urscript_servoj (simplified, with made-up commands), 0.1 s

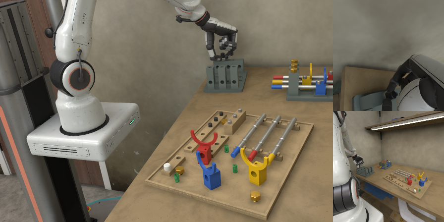R joints -57 18 106 -41 28 23, 444 510 67, 15 -13 -98, 64 77 -1, 5, tips 25 48 154, 26 84 157, 9 64 89, -15 61 80, -31 59 72. Torso joints 429. Base. Camera 766 -903 541, -36 83 -42, 93 34 -13
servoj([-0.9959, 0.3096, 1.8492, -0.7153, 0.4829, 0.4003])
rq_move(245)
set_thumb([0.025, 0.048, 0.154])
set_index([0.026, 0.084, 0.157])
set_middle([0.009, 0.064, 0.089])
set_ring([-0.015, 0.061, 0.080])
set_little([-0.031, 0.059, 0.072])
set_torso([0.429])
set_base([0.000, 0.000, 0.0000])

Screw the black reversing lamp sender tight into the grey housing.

servoj([-1.0564, 0.3471, 1.7962, -0.9519, 0.6917, 0.7247])
rq_move(255)
set_thumb([0.028, 0.070, 0.143])
set_index([0.031, 0.059, 0.141])
set_ring([-0.015, 0.062, 0.079])
set_little([-0.030, 0.059, 0.072])
